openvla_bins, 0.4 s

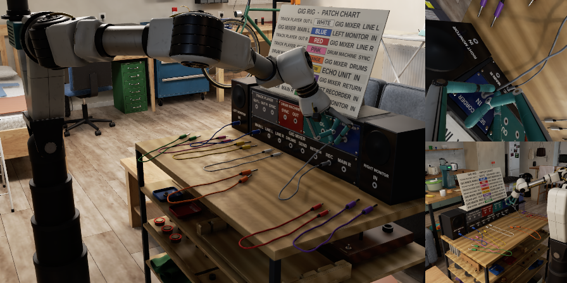R 351 17 1397, 47 74 48, -73 2 69, 27, tips 0 -9 175, -38 -22 122, -4 6 173. Base. Camera 569, -2 -95 -31

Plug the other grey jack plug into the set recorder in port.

131 125 129 151 139 84 35 128 128 128 128 128 128 128 128 128 128 128 128
